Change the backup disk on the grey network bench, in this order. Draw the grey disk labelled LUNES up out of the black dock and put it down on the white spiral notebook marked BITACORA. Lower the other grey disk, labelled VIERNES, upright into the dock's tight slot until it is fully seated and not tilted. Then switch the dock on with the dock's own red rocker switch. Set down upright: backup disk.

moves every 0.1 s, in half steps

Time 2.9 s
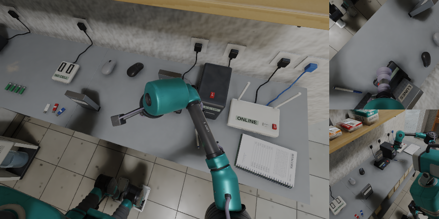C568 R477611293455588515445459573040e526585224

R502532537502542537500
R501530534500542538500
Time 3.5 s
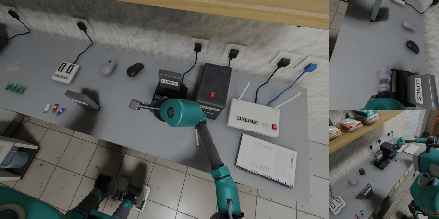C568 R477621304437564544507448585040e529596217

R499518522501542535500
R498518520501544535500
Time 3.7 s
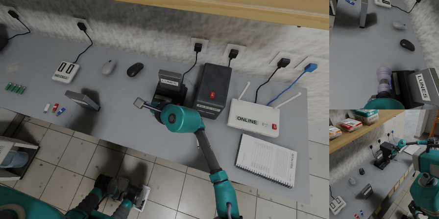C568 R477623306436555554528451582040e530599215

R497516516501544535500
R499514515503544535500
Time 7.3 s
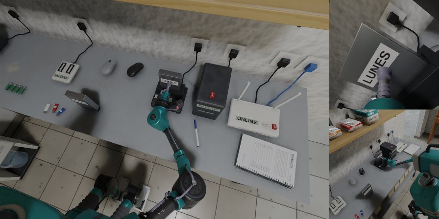C568 R497651343529500596568571480000e512639236

R497482499
R497460497
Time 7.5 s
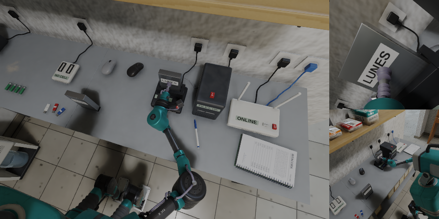C568 R497650343529501596567571479000e512639236

R497432497e517470501
R500418494e523462499
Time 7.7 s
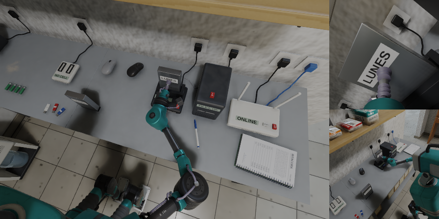C568 R497645343529501596567571479000e514636236

R501424472e527466480
R500440443e533474459
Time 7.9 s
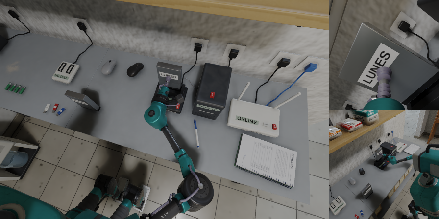C568 R497636342529501596568571479000e517632234

R499468416503498501500e536480437
R500494399e535484421
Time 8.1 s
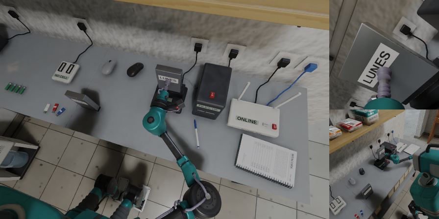C568 R497631331529500596567571480000e521629227

R506502392502500499500e532480413
R516506396e529470410
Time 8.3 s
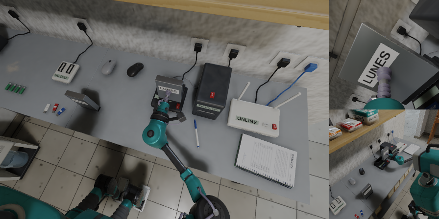C568 R497631319528500596567571480000e525627217

R535506402
R557508411
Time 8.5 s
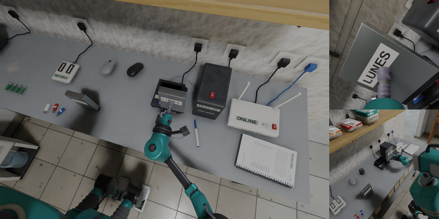C568 R501632308529500596567571480000e528622207

R575510428
R590510442
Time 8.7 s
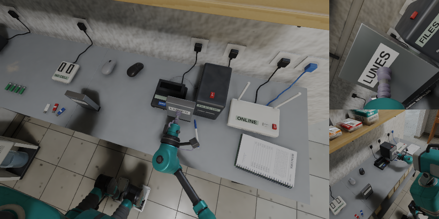C568 R509633300528500596567571480000e529615197

R600508452
R602508457
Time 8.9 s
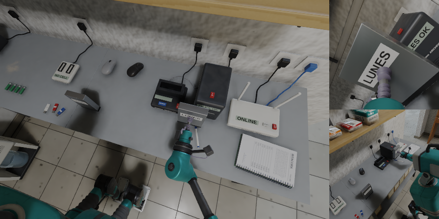C568 R517634295528500596567571480000e529608189

R600508460
R600508458
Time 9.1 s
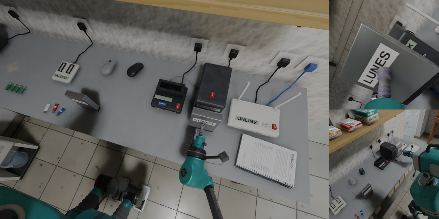C568 R531635290528500596568571480000e529603185

R602508457
R602508457
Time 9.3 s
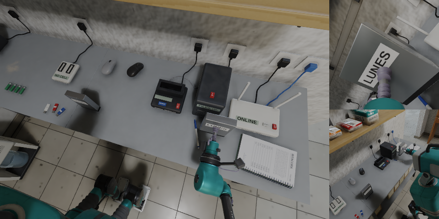C568 R542636285528500596568571480000e528599182

R600508458
R598506459
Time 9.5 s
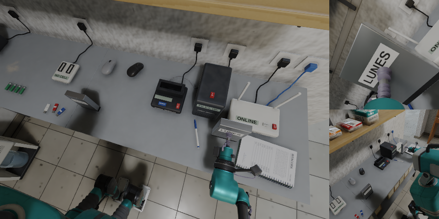C568 R551637281528500596568571480000e527597181

R598508459
R600508458
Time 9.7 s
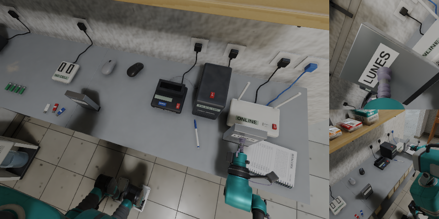C568 R565639276528500596568571480000e528597181

R600508458
R599508461
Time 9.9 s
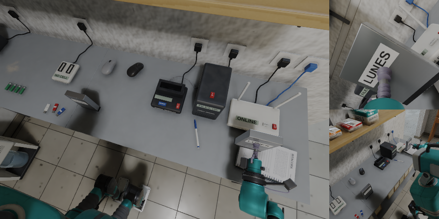C568 R576640271528500596568571480000e528598183

R599510461
R595516462
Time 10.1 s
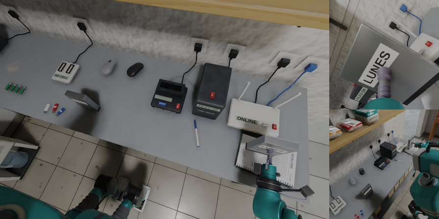C568 R587641266528500596568571480000e529602185

R574532469
R550546479
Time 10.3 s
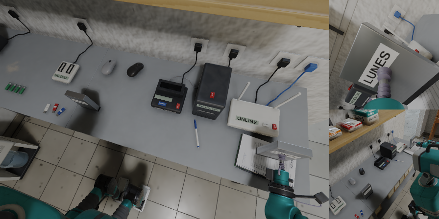C568 R596645262528500596568571480000e529608190

R525544492
R506532500
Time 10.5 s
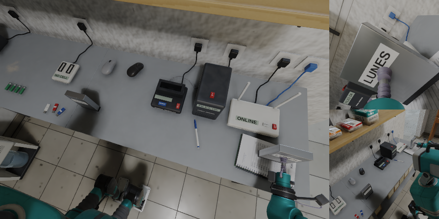C568 R599650261528500596567571480000e529614195

R499516503
R498504501
